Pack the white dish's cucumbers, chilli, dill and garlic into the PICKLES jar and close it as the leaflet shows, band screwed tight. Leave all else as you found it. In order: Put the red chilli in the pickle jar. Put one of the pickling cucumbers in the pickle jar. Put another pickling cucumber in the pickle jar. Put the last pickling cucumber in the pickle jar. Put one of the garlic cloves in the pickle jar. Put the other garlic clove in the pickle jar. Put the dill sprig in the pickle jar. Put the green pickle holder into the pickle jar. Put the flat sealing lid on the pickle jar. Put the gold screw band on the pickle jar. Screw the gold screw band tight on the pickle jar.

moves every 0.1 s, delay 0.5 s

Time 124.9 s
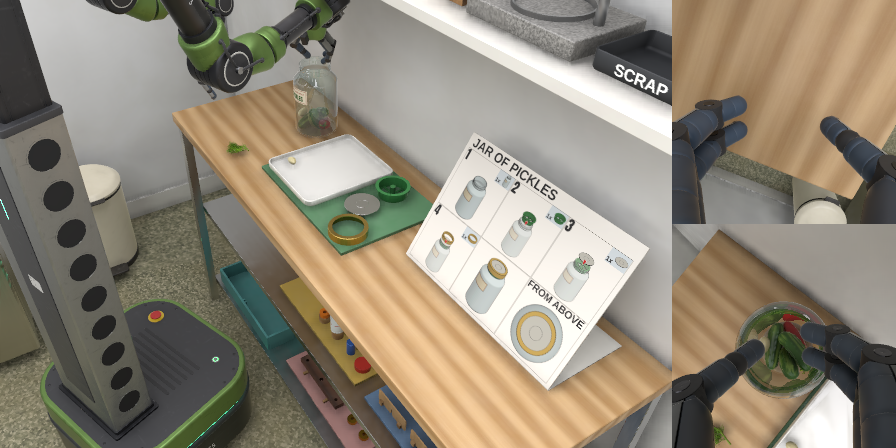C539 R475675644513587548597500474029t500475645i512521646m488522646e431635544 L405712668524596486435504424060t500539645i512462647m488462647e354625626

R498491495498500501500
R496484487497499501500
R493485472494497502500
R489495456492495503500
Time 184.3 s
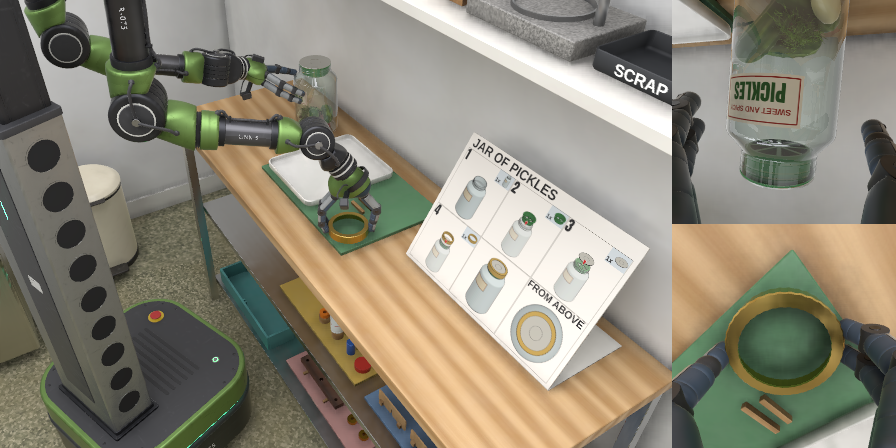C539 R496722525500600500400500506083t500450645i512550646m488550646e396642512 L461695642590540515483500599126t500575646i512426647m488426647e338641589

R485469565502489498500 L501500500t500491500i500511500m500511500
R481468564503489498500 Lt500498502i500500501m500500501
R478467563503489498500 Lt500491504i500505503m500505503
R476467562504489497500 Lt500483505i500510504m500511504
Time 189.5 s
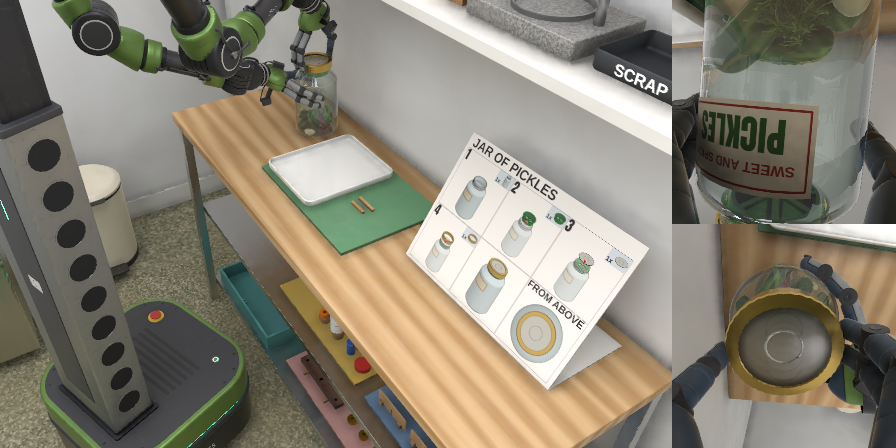C539 R474679644499600499424499435083t500450645i512550646m488550646e425632554 L472700644590540515483500599113t500565646i512435647m488434647e353636594

R500501500499571499500
R500501500499568499500t500514500i500489500m500489500
R500500500498550499500t500505500i500496500m500496500
R500500499499530500500t500499500i500501500m500501500
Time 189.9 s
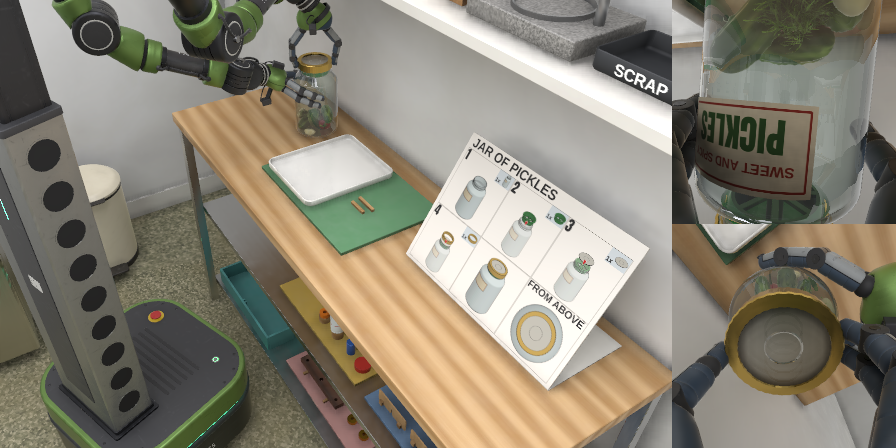C539 R474679644499600500400499492084t500449645i512550646m488550646e426627563 L472700644590540515484500599113t500565646i512435647m488435647e353636594

R500500499499513500500t500498500i500503500m500503500
Rt500498500i500504500m500504500
Rt500497500i500504500m500504500
hold
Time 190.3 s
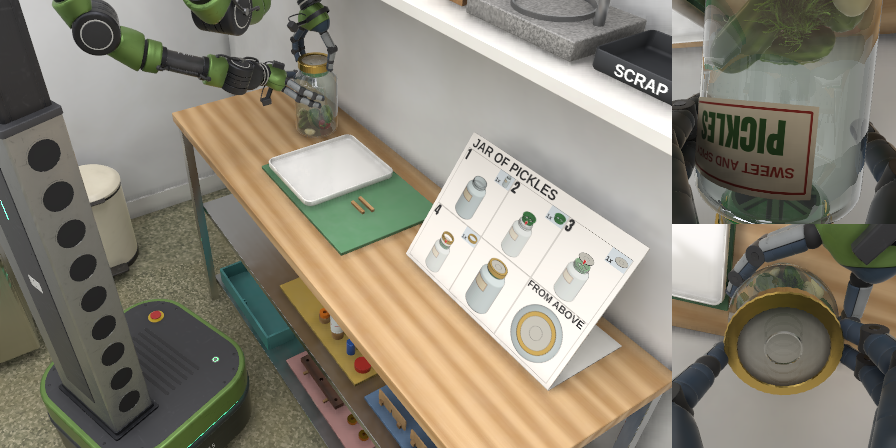C539 R474679644500600501428499570084t500449645i512550646m488550646e430617575 L473700644590541515484500599113t500565646i512435647m488435647e353636594

Ri500501500
R499499499500497500500
R499499499500479500500
R499499499500458500500
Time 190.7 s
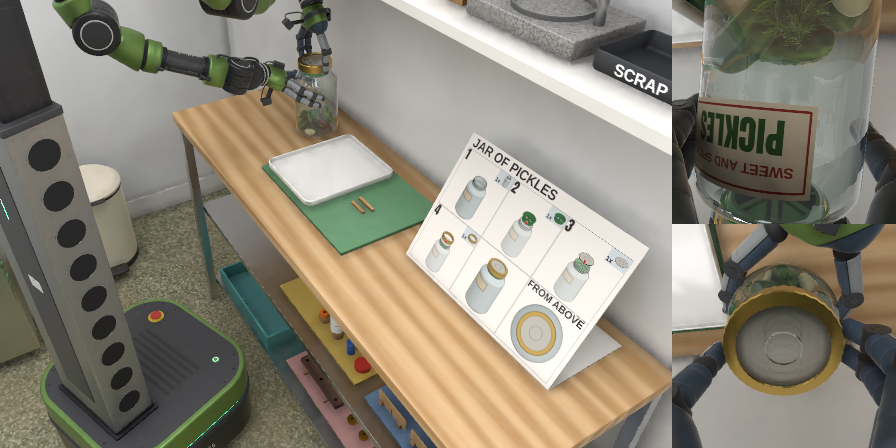C539 R474679644500600500448500586089t500446645i512552646m488552646e433612579 L473700644590541515483500599113t500564646i512435647m488434647e353636594

R499499498500441500500
R499499498500432500500
R499499498500429499500
R499499498500429499500
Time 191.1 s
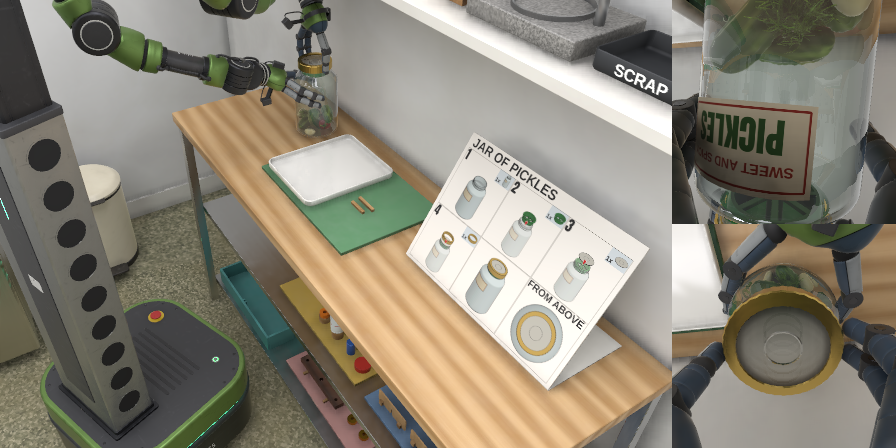C539 R474679644500600500448500586093t500444645i512555646m488554646e433612579 L473700644590541515483500599113t500565646i512435647m488434647e353636594

R500499498501429499500
R500499498501429499500t500505500i500495500m500495500
R500499498501428499500t500506500i500494500
R501498498501432499500t500506500m500494500
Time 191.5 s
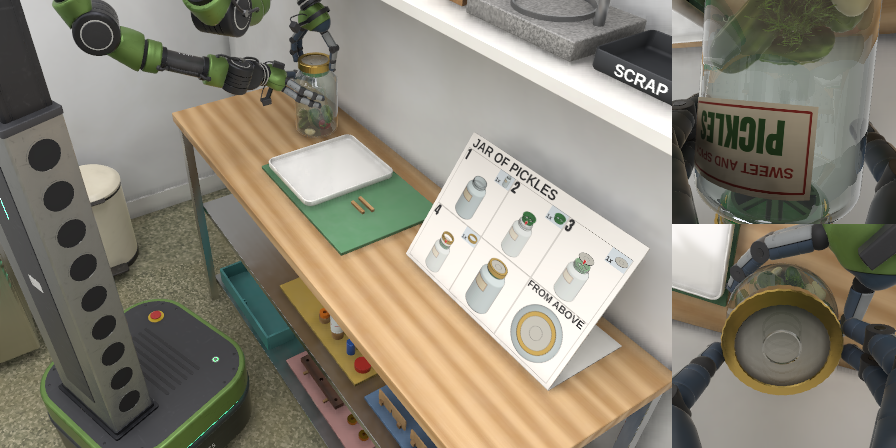C539 R474679644499600500413499549093t500444645i512555646m488554646e428620572 L473700644590541515483500599113t500565646i512435647m488435647e353636594

R501497499502450499500t500504501m500498501
R501496499502475499500t500513501i500491501m500491501
R500497499501509500500t500522499i500484500m500484500
R499498499500538500500t500526498i500480500m500479499
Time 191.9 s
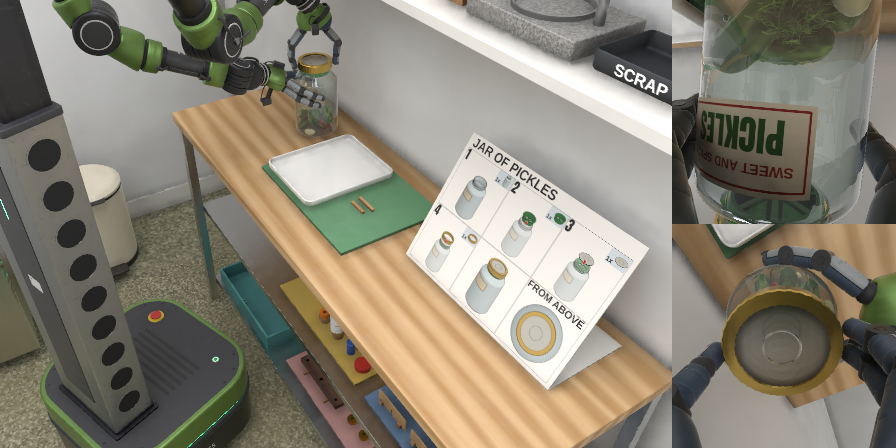C539 R473680644499600499404498474092t500445645i512554646m488554646e425629560 L473700644590541515483500599113t500565646i512435647m488435647e353636594

R499498500500558500500t500526497i500479499m500478498
R499498500500568499500i500480499m500479499
R499497500500571499500t500524498i500481499m500481499
R499497500500573499500t500522498i500483499m500482499
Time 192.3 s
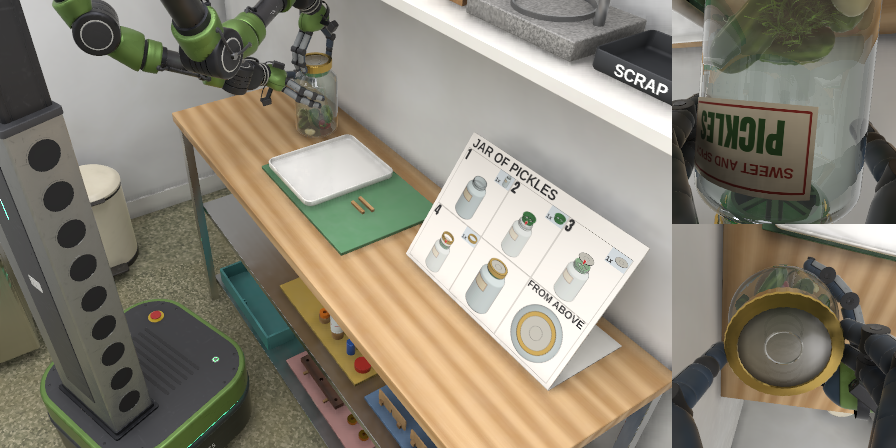C539 R474679644500600500435500424085t500448645i512551646m488551647e425632553 L473700644590541515483500599113t500565646i512435647m488435647e353636594

R499497500500573499500t500517499i500486499m500486499
R499497500499573499500
R499497500499573499500
R500496500499569499500t500514500i500490500m500490500
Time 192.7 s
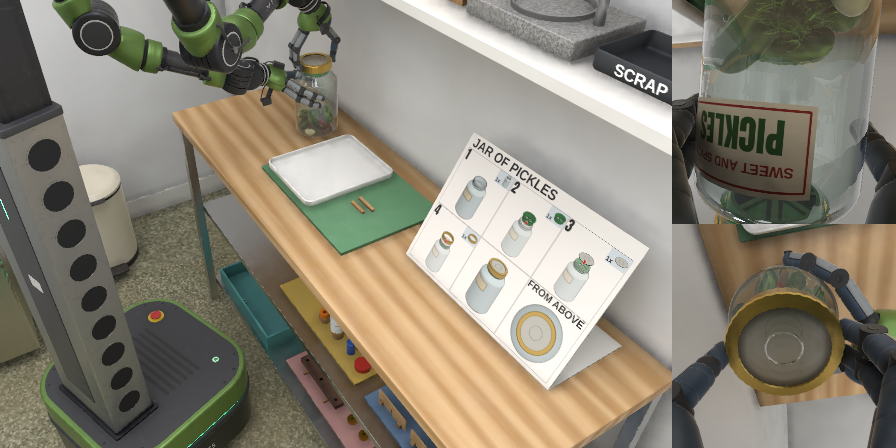C539 R474679644499600500407499462083t500450645i512549647m488550647e425630558 L473700644590541515483500599113t500565646i512435647m488435647e353636594

R500496500499551499500t500505500i500497500m500497500
R500496499499530499500t500499500i500501500m500501500
R500496499t500498500i500503500m500503500
Rt500498500i500504500m500504500
